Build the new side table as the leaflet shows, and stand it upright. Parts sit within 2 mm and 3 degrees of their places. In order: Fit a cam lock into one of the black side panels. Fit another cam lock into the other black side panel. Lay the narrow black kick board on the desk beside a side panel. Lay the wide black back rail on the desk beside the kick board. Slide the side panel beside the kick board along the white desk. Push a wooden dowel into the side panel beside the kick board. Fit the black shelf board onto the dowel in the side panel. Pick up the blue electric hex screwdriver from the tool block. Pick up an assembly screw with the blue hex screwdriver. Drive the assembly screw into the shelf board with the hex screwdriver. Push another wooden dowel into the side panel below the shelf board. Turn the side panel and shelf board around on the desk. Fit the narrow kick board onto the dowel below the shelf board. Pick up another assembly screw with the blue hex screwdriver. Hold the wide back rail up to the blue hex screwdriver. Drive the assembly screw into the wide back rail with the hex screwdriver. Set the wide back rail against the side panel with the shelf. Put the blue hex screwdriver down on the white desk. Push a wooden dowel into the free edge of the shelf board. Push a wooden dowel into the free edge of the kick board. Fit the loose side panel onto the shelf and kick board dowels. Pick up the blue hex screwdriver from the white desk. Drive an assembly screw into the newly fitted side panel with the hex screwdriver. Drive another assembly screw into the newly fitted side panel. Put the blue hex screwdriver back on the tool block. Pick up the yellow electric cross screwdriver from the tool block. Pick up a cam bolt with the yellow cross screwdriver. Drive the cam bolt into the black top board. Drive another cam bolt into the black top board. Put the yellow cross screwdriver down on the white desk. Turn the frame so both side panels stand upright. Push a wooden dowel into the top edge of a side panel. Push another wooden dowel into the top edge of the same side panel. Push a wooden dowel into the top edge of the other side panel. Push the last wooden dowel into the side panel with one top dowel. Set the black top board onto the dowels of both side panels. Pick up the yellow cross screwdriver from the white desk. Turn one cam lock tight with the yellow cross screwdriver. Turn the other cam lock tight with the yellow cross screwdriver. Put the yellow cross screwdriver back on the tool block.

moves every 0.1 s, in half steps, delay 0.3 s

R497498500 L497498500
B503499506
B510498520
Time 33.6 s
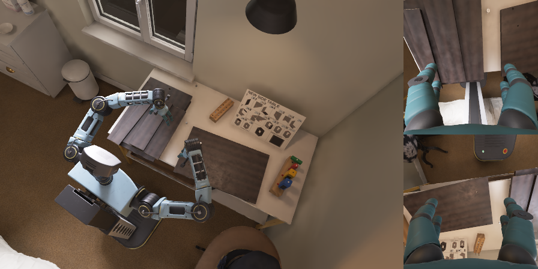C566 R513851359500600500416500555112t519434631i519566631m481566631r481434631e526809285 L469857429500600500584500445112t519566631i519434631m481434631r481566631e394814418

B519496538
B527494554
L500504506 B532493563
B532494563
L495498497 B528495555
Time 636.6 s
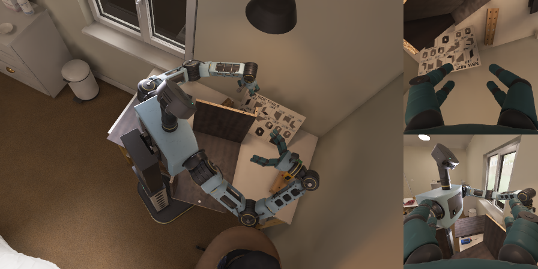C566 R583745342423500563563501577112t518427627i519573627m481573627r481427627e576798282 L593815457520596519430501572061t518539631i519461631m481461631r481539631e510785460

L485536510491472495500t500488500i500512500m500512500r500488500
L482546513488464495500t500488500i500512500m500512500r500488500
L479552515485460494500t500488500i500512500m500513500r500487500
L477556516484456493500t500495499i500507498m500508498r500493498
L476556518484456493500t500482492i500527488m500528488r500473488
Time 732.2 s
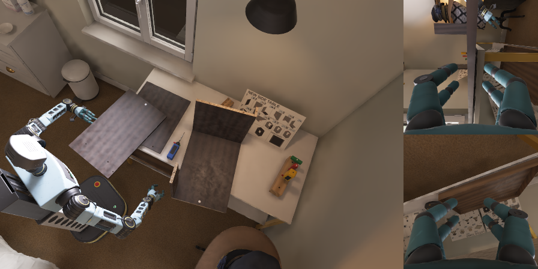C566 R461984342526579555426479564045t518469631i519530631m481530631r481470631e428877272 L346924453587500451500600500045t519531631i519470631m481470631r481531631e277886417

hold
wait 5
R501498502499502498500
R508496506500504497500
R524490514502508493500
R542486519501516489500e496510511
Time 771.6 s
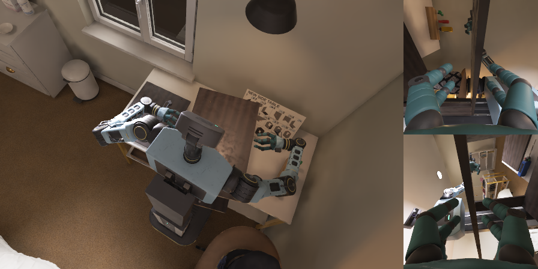C566 R603823379401499510498599487040t518472631i519528631m481529631r481472631e619798312 L498828405587499451499400499063t518540631i519461631m481461631r481539631e409801373

L495538497535534489500
L495538497535536489500
L496538495535536489500
L496538495534534490500
L496538495534534490500
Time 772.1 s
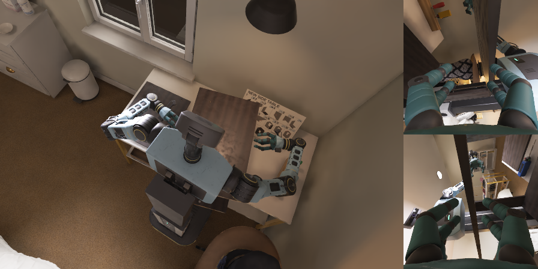C566 R603823379401499510498599487040t518472631i519528631m481529631r481472631e619798312 L497837404573505432487403478064t518540631i519460631m481460631r481540631e416806382

L496538495532534489500
L495536494534534487500e527500535
L495536494534536487500e521492537
L495536494535534489500
L495538497535534489500
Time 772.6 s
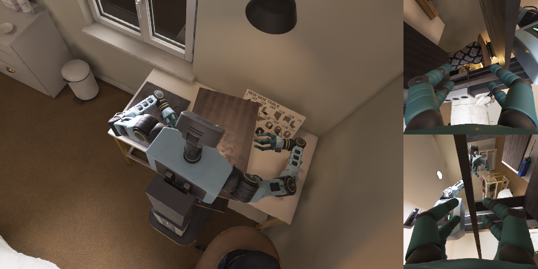C566 R603823379401499510498599487040t518472631i519528631m481529631r481472631e619798312 L495845403556518419472412462064t518540631i519460631m481460631r481540631e423809389

L496538495535534489500e514490532
L496538495535534489500e513490531
L495536494535534489500
L493536495534534487500
L495536494534534487500
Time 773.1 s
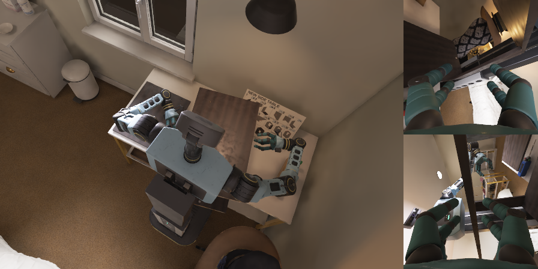C566 R603823379401499510498599487040t518472631i519528631m481529631r481472631e619798312 L494853403537534413454426451064t518540631i519460631m481460631r481540631e427808395

L495536494532536489500
L494538492534534490500
L495536494534534487500
L495538494534534487500
L495536494534534487500
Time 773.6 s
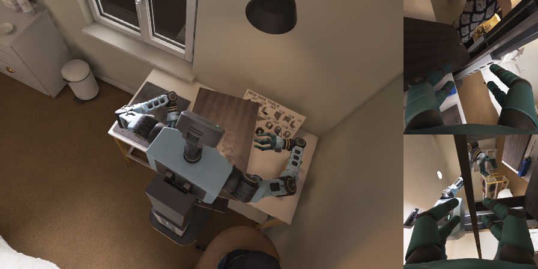C566 R603823379401499510498599487040t518472631i519528631m481529631r481472631e619798312 L493861402520551417436443449064t518540631i519460631m481460631r481540631e429807399

L494538492534534487500
L495536491534534487500
L495538491534536487500
L494536492535536489500
L494538492534534487500
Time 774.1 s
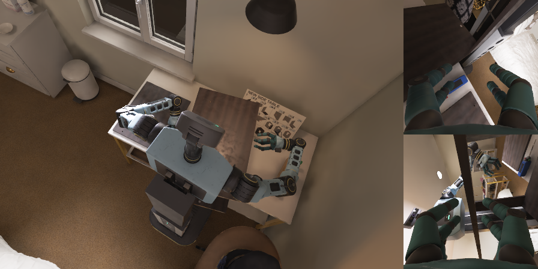C566 R603823379401499510498599487040t518472631i519528631m481529631r481472631e619798312 L492870401506569428420460456064t518540631i519460631m481460631r481540631e429807399

L494536492534534487500
L494538492534534487500e490502485
L492538491532534489500
L492538491532534489500
L492538491534534487500
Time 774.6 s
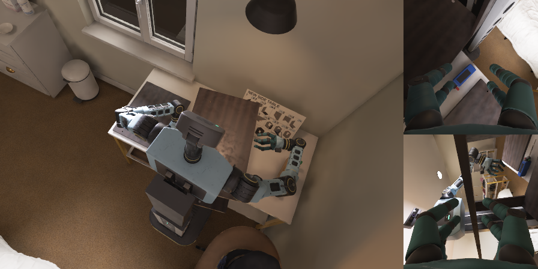C566 R603823379401499510498599487040t518472631i519528631m481529631r481472631e619798312 L491878400496584446407477470064t518540631i519460631m481460631r481540631e427807398

L492538491534534487500
L492538491534534487500
L492538491534534487500
L492538491534534487500
L492538491534534487500
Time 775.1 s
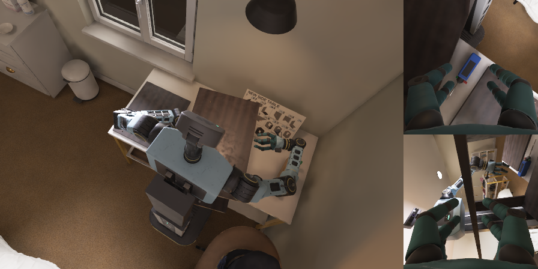C566 R603823379401499510498599487040t518472631i519528631m481529631r481472631e619798312 L489886399493595468401489490064t518540631i519460631m481460631r481540631e425807395

L492538491534534487500
L492538491534536487500
L492540491534536487500
L492540491534534487500
L491538492531532487500
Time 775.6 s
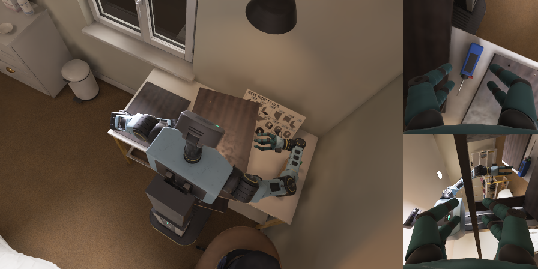C566 R603823379401499510498599487040t518472631i519528631m481529631r481472631e619798312 L488895398497600493401498513064t518540631i519460631m481460631r481540631e422806392

L491536492529530488500
L492536494525526489500
L495538494519520492500
L496542495512512495500
L496544495
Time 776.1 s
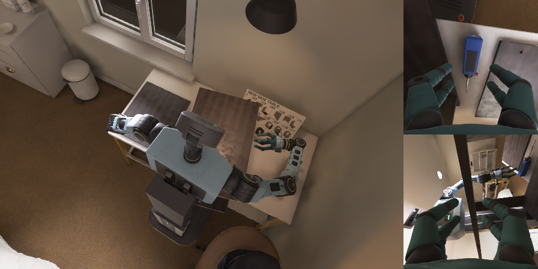C566 R603823379401499510498599487040t518472631i519528631m481529631r481472631e619798312 L487903398506599515407500536064t518540631i519460631m481460631r481540631e420806388

L497534497
hold
hold
hold
hold
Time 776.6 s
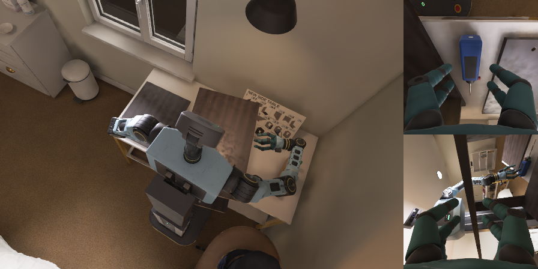C566 R603823379401499510498599487040t518472631i519528631m481529631r481472631e619798312 L486911397511597523410500544064t518540631i519460631m481460631r481540631e421809385

hold
hold
hold
L498500501
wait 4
L499514498
L500530497500502500500
L500542497
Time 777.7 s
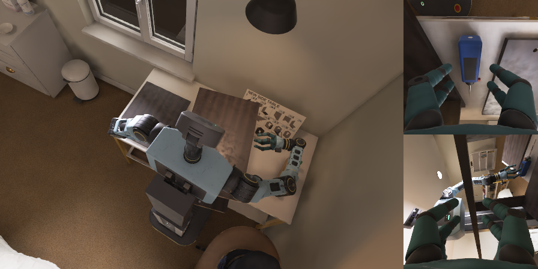C566 R603823379401499510498599487040t518472631i519528631m481529631r481472631e619798312 L486912397511597523410500544064t518540631i519460631m481460631r481540631e421810385

L500542497502502499500
L499538498
L499532498
L499528498
L499524498
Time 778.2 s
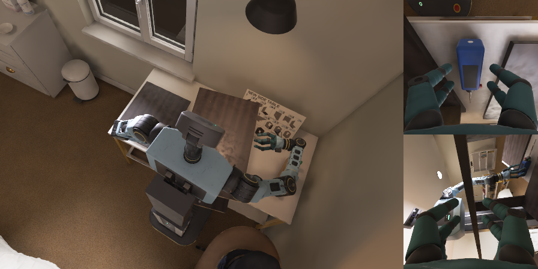C566 R603823379401499510498599487040t518472631i519528631m481529631r481472631e619798312 L487919397512597523411500545064t518540631i519460631m481460631r481540631e424812383

L499516498
hold
hold
L499500498
hold
